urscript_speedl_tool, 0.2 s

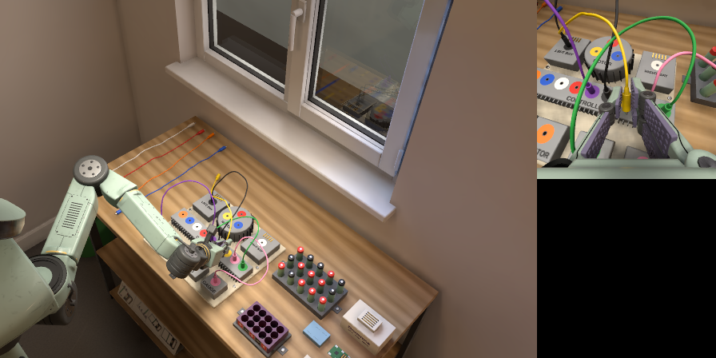R -84 1280 960, 37 62 69, 88 0 -48, 12. Base. Camera 2170, 3 71 70, 100 -4 0

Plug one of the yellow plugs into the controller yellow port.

speedl(in_tool([0.017, 0.000, 0.144, -0.01, 0.01, -0.01]), a=5)
rq_move(234)
set_base([0.000, 0.000, 0.00])
